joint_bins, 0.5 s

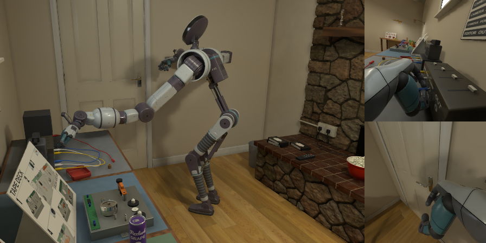R joints 106 96 -73 125 -93 46 -121, 605 -399 1114, 14 56 -82, 96 -26 -1, 14, tips 24 35 133, 26 83 135, 9 55 93. L joints 65 25 49 53 -69 -59 115, 602 1015 815, 30 65 -70, 78 -58 -21, 0, tips 21 -43 132, 28 -68 136, 9 -55 78. Torso joints 438. Base. Camera -671 2229 1446, 36 -89 -28, -93 -38 1

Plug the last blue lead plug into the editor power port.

128 128 128 128 128 128 128 29 128 128 128 128 128 128 128 128 128 129 130 127 123 127 129 131 0 128 128 128 128 128 128 128 128 128 128 128 128 128
